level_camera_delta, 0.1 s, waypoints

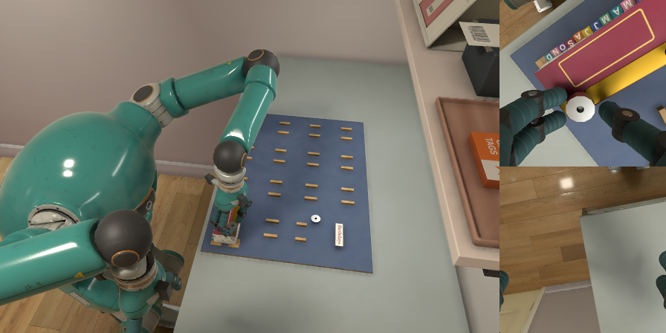R -163 681 321, 0 100 0, 27 0 96, 126, tips 0 -75 146, 12 74 147, -12 74 147. L -45 863 664, 0 100 0, 70 0 71, 28, tips 0 23 146, 12 -22 147, -12 -22 147. Base. Camera 1754, 0 70 71, 100 0 0

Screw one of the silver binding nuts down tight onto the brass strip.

R500500500 L499500500500493500499t500500500i500500500m500500500 B500501500
